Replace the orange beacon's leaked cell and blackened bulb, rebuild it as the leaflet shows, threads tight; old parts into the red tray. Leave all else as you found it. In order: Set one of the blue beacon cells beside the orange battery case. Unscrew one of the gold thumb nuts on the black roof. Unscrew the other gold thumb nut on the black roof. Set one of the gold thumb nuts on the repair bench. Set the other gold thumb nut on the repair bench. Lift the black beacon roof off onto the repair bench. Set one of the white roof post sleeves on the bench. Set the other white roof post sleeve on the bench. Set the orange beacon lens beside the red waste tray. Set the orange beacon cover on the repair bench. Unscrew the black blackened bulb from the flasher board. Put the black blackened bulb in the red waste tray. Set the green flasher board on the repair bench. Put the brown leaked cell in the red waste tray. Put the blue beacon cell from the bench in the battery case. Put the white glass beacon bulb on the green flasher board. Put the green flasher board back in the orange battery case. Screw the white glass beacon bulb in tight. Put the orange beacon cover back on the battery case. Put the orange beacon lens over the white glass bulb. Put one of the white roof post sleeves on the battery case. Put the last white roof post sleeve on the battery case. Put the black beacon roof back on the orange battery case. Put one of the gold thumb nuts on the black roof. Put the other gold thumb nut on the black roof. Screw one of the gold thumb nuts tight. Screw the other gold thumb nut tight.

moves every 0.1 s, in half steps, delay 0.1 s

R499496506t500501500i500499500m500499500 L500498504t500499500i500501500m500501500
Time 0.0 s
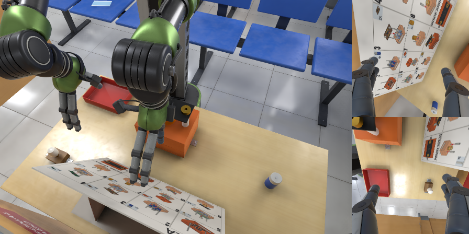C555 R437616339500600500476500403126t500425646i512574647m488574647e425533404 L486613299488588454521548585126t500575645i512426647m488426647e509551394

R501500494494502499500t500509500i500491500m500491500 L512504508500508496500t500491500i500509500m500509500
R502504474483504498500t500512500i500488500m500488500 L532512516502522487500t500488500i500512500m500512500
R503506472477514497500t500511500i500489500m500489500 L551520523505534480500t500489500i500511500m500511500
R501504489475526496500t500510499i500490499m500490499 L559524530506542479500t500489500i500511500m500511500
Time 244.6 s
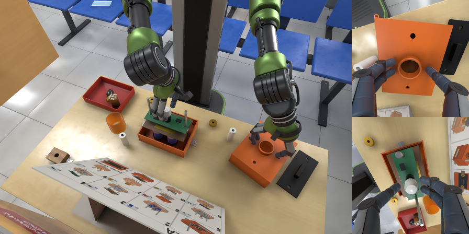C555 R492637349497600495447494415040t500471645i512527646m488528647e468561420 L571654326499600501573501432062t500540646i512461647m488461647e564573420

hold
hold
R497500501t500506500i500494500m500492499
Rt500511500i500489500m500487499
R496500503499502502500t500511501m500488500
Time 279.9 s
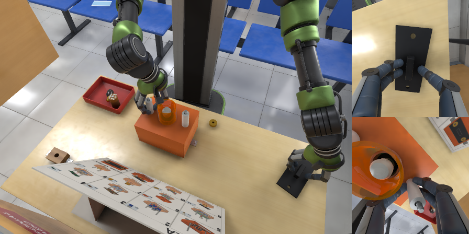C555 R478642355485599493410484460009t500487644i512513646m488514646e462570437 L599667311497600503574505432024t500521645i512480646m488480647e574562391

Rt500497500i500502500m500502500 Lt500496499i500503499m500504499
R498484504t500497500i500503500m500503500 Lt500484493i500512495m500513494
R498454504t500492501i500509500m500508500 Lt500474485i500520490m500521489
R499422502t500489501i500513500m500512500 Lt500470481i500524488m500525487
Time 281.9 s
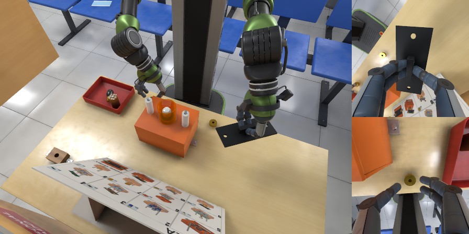C555 R474662387495600502406494534038t500472645i512527646m488527646e459575473 L544626330500600503520503402007t500511643i512487645m488487646e562575429

L358448551502546501500
L352466553502548501500
L348482553502550501500
L347490555502550501500t500470481i500530484
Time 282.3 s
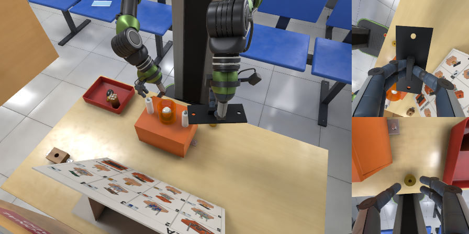C555 R474662387495600502406494534038t500472645i512527646m488527646e459575473 L521618338501600504494504400007t500511643i512487645m488487646e560575429

L347496555502550501500
L365506550502544501500
L393520538501536503500
L429528525501524503500
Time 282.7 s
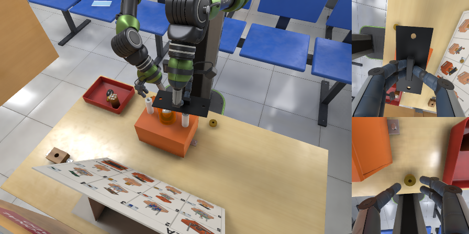C555 R474662387495600502406495534038t500472645i512527646m488527646e459575473 L496619347503600504466505406007t500511643i512487645m488488646e555574427

L464524513
L486514506
hold
hold
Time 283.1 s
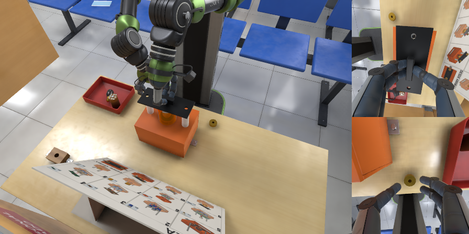C555 R474662387495600502406495534038t500472645i512527646m488527646e459575473 L491622348502600504461505408007t500511643i512487645m488488646e554574427

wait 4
R502500501
hold
hold
hold
L499498502501500498500
L499500502504502496500
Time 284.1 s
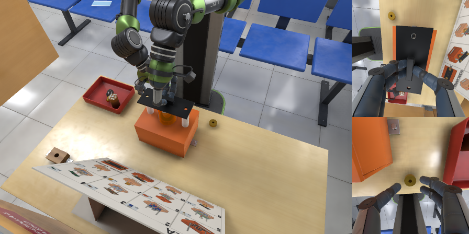C555 R474662386495600502406495534038t500472645i512527646m488527646e459575472 L491622348502600504461505408007t500511643i512487645m488488646e554574427

L498502499508502493500
L500506500508502493500
L500510500
L501510503
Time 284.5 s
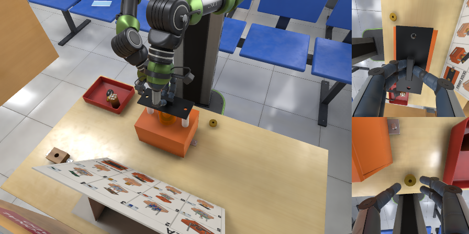C555 R474662386495600502406495534038t500472645i512527646m488527646e459575472 L491623348505600508460510409007t500511643i512487645m488488646e552573424

L501512503
L501512503
L501514503
hold
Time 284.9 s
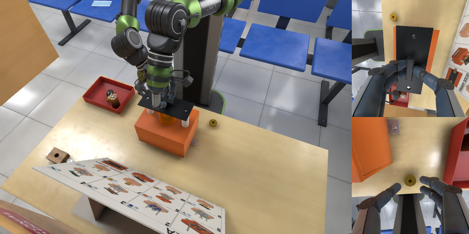C555 R474662387495600502406495534038t500472645i512527646m488527646e459575473 L491625348506599509460510409007t500511643i512487645m488488646e552573424

L502506501t500470482i500530483m500530483
hold
hold
hold
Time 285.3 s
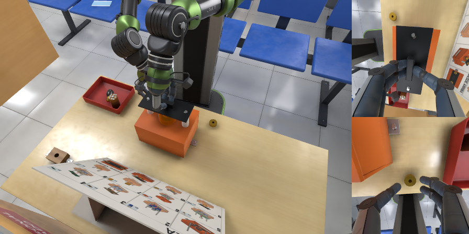C555 R474662387495600502406495534038t500472645i512527646m488527646e459575472 L491626348506599509460510409007t500512643i512487645m488488646e552573424

L501498503
R502500501 Lt500474485i500526486m500526486
R502518501 Lt500489495i500512495m500512495
R502538501 Lt500501500i500499500m500499500
R502542501 Lt500502500i500498500m500498500
R500530500 Lt500502500i500497500m500497500
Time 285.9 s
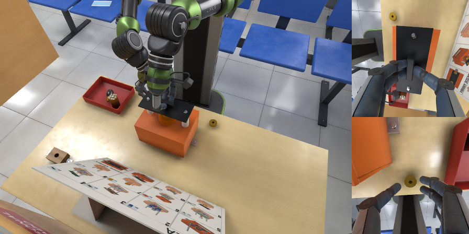C555 R474667386495600502406495534038t500472645i512527646m488527646e459575470 L491626348506599509460510409011t500514643i512485646m488486646e552573424

R500514500 Lt500503500i500497500m500496500
Lt500506501i500495500m500494500
Lt500507502i500495501
hold
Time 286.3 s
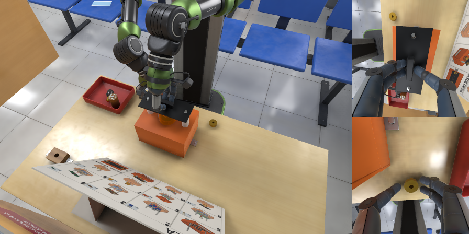C555 R474669386495600502406495534038t500472645i512527646m488527646e459575470 L491626348506599508460510409021t500519644i512481646m488481646e552573424

Lm500498501
Lt500503501
Rt500506500i500494500m500494500 L502488501t500509501i500493500m500494501
Rt500502500i500499500m500499500 L502460501t500511501m500494500
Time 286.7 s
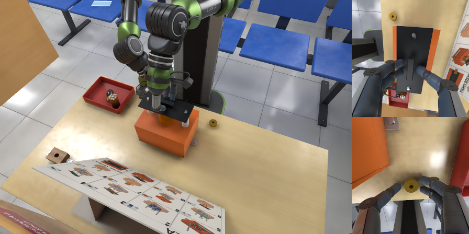C555 R474669386495600502406495534037t500473645i512527646m488526646e459575470 L491626348506599508460510409027t500522645i512478647m488478647e552573424

Rt500514496i500490498m500490498 L518438505500484500500
Rt500527488i500479493m500479493 L554442514496452500500t500502500
R501500503t500538478i500469487m500469487 L593468525494418499500t500499500
Rt500531482 L621500532494394499500t500498500
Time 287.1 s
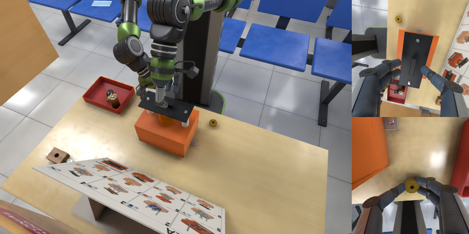C555 R474669386495600502406495534017t500485641i512519645m488520645e459575470 L500618350504600508487508401039t500529646i512473647m488473647e555574427

Rt500530483i500472488m500471487 L631532533493384501500
Rt500529484 L630566532493384501500
R500486500 L621598527494392499500
R499456497500498500500i500472487 L603624523496406500500
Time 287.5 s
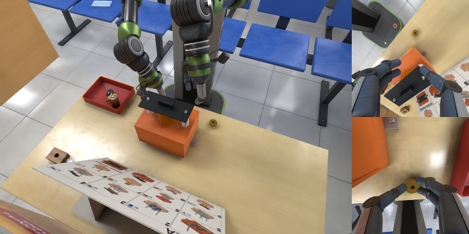C555 R474668386495600502406495534017t500485641i512519645m488519645e459575470 L518626355498600506541506409039t500529646i512473647m488473647e563575436

R500418491500494500500 L584640520498424499500
R503382481500486500500 L565650517498440499500
R504358471500476500500 L551646515500456500500
R506346458500466500500 L538630513500468500500
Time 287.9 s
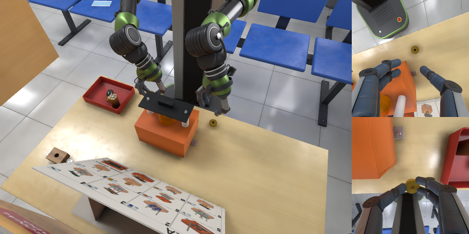C555 R474653384495600501404495528017t500485641i512518645m488519645e459575472 L530649357496600504572506431039t500529646i512473647m488473647e565575438

R506344447502458501500 L527598509499478502500
R507348434502448501500 L515560505
R508364417502436501500
R511394394502420501500 L501508503498498499500
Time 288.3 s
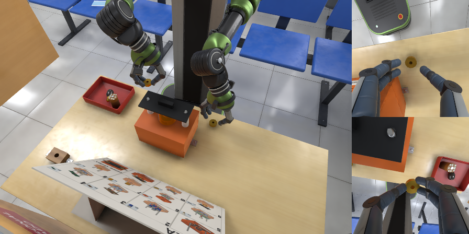C555 R475626372494600499400494496017t500485641i512518645m488519645e459575460 L533662358495600504578506438039t500529646i512473647m488473647e563575436

R513434386502412501500 L501500503
R512478401500424500500
R509508428500444500500
R506518462
